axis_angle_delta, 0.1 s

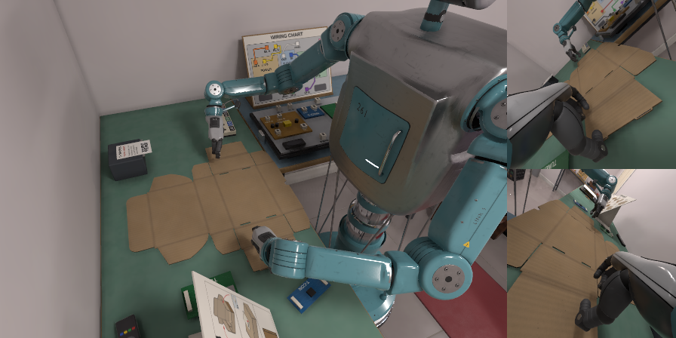R 439 -365 28, 2 8 -100, 38 92 9, 31, tips 16 15 107, 16 78 108, 6 44 74. L 461 81 25, 1 -11 -99, -6 99 -11, 30, tips 15 -16 107, 16 -78 108, 6 -44 74. Base. Camera 662 467 728, -29 -68 -67, -92 39 1

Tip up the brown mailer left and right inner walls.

right position: -1.7 -3.4 -0.3; rotation: 0.04 -0.05 1.00 13.8; thumb: 0.0 0.0 0.0; index: 0.0 0.0 0.0; middle: 0.0 0.0 0.0
left position: -1.6 0.6 -0.2; rotation: 0.03 0.06 -1.00 4.4; gripper: 3.0; thumb: 0.0 -0.1 0.0; index: 0.0 0.0 0.0; middle: 0.0 0.0 0.0
base: 0.0 0.0 0.0
